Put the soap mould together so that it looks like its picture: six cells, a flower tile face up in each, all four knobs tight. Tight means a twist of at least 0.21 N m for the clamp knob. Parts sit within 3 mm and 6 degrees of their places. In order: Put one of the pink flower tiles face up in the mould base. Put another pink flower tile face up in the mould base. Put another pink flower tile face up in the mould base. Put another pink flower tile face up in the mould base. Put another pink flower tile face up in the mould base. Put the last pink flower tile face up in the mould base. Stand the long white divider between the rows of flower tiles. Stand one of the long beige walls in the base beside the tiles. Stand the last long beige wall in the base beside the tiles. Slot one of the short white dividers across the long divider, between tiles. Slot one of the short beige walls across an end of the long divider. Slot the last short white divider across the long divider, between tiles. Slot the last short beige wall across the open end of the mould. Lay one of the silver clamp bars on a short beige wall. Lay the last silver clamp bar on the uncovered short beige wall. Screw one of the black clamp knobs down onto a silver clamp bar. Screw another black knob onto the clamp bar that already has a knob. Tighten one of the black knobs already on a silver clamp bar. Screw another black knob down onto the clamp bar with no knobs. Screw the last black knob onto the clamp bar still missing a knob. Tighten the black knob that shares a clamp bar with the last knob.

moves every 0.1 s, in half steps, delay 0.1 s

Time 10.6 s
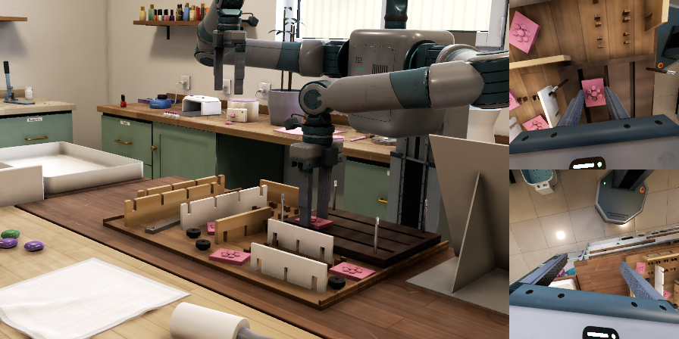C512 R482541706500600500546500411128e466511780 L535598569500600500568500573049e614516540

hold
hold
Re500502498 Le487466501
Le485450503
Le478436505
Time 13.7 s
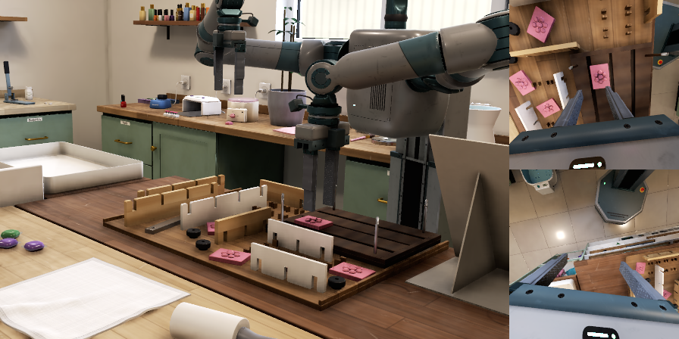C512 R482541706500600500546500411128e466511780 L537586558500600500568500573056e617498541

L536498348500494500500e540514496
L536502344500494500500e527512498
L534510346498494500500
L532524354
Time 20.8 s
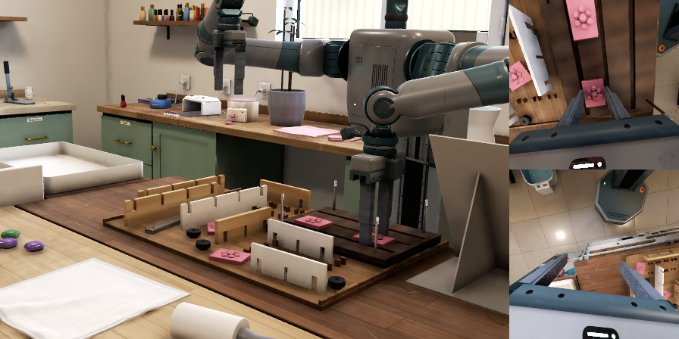C512 R483541706500600500546500411128e466511780 L562598543500600500568500573049e645510541

hold
hold
L502500502500500500514
L502500502500500500507
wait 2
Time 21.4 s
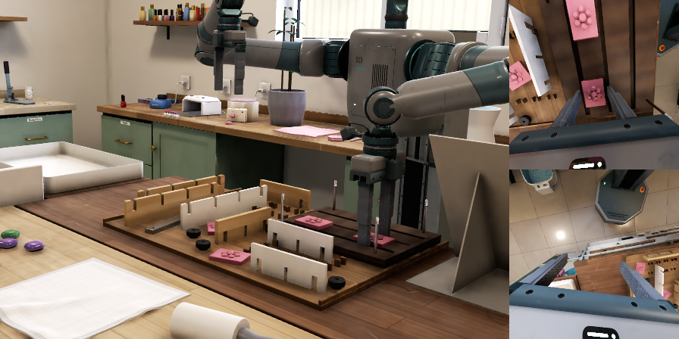C512 R482541706500600500546500411128e466511780 L562599543500600500568500573056e645510541

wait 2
L502490502
L502476502
L500454502
L499430504
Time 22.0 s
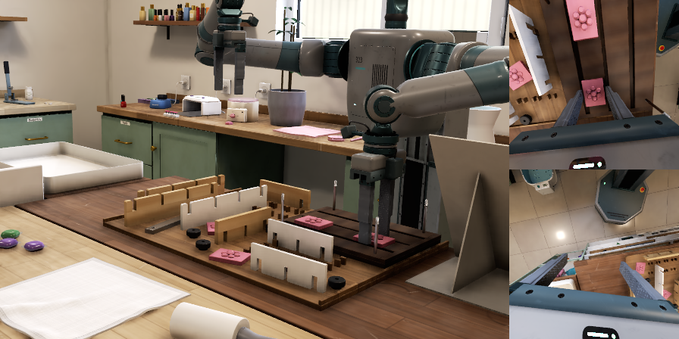C512 R482541706500600500546500411128e466511780 L562596543500600500568500573056e646510542

L486412507500502500500
L464406515500506500500
L430416528500514500500
L395430540500522500500e387444492
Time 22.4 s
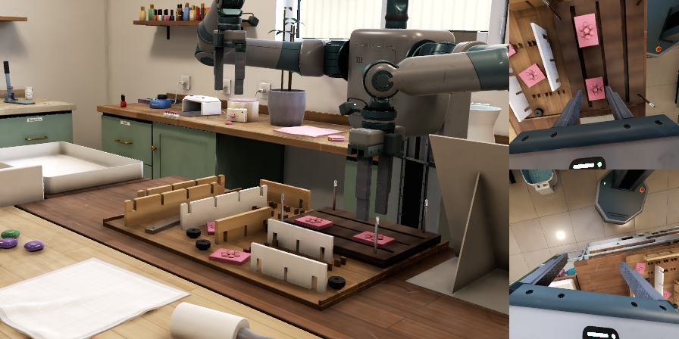C512 R483541706500600500546500411128e466511780 L559584544500600500570500572056e645508542

L366450548500530500500
L351466553498536500500
L344480558500542500500
L343490560500546500500
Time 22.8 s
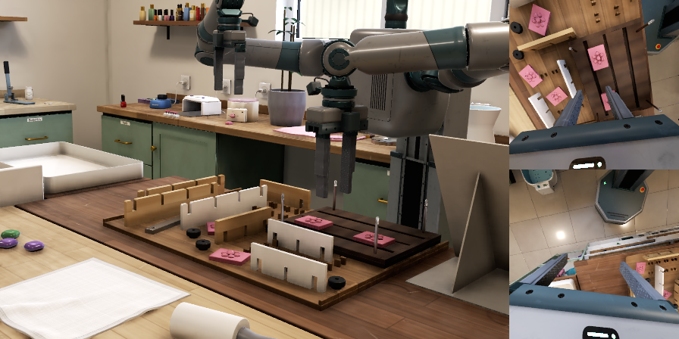C512 R482541706500600500546500411128e466511780 L539576551500600500580500560056e626500541

L344498558500548502500e334478529
L344504558500548502500
L344514558500546502500
L346526556500544502500
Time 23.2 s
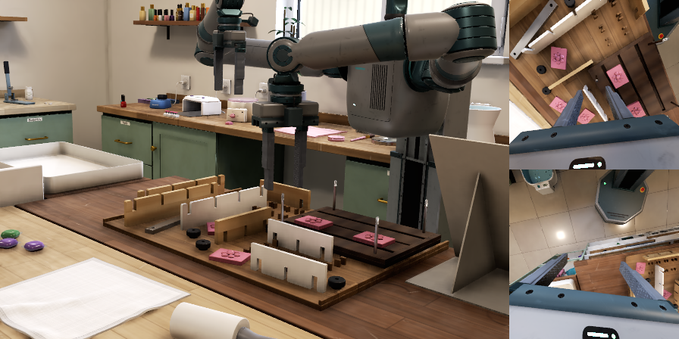C512 R482541706500600500546500411128e466511780 L514576560501600500593499537056e600495544

L353546554500540502500
L366566548500534502500
L393582538500526502500
L428586527e420552540
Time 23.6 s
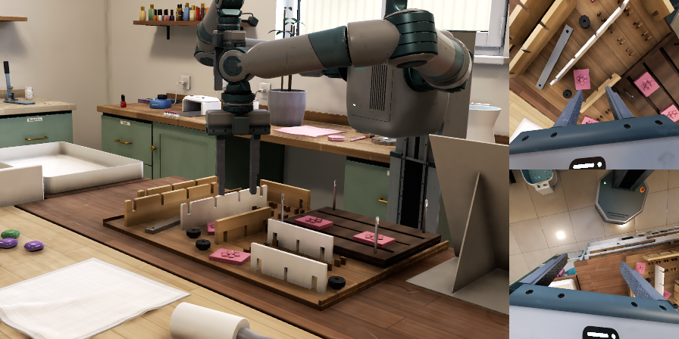C512 R482541706500600500546500411128e466511780 L489586569502600500599498515056e571501555

L460574514e449542526
L483554504
L496534501
L500518500
